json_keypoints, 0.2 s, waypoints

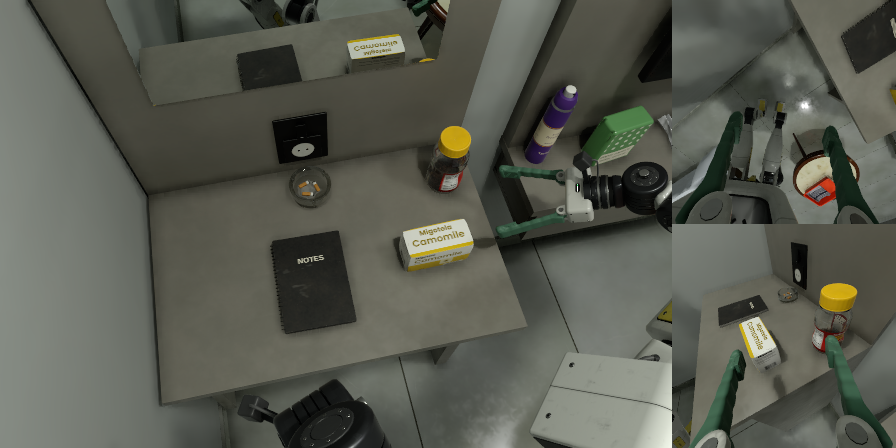R 356 -693 138, 82 34 -46, 40 -92 3, 124. L 377 -93 312, -1 0 -100, 0 -100 0, 124. Camera 333 -45 1120, 25 -38 -89, -84 -55 0
{"right": {"points": [257.7, -733.8, 193.3, 327.4, -626.7, 136.7, 384.7, -758.4, 140.3]}, "left": {"points": [378.8, -93.3, 432.1, 377.2, -165.4, 312.2, 377.2, -21.4, 312.0]}}

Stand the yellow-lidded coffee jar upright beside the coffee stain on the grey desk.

{"right": {"points": [253.5, -739.3, 186.8, 340.8, -643.0, 135.0, 377.9, -781.8, 138.9]}, "left": {"points": [379.4, -93.8, 431.9, 377.4, -165.0, 311.5, 377.3, -21.0, 312.5]}}
